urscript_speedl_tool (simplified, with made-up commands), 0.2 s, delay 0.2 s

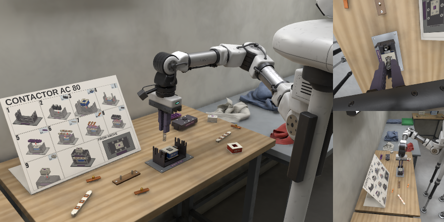R 2 469 1021, -1 100 0, -69 -1 72, 12. Base. Camera 1465, 1 37 93, 100 -2 0

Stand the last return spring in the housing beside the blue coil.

speedl(in_tool([-0.069, -0.004, 0.063, 0.00, 0.00, 0.00]), a=5)
rq_move(234)
set_base([0.000, 0.000, 0.00])
